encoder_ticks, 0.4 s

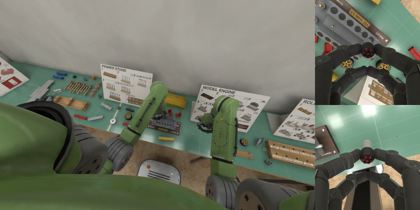R joints -1 -51 96 59 132 132 -122, 402 -191 191, 0 1 -100, -27 -96 -1, 13, tips 18 -14 146, 18 15 146, -18 5 142, -18 -5 142. L joints -17 -38 86 58 51 -136 16, 413 98 180, -1 1 -100, -62 79 1, 13, tips 19 15 146, 18 -14 146, -18 -5 142, -18 5 142. Torso joints 814. Base. Camera 98 17 846, 50 13 -85, 26 -97 0
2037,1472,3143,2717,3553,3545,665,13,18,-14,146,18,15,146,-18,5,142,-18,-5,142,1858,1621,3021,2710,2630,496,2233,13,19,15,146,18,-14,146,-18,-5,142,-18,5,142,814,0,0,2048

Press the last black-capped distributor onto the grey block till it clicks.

2037,1471,3143,2718,3554,3545,665,0,18,6,135,18,-16,129,-18,-15,131,-18,15,131,1782,1689,3000,2650,2616,519,2258,0,19,-7,135,18,16,130,-18,14,130,-18,-14,130,814,0,0,2048
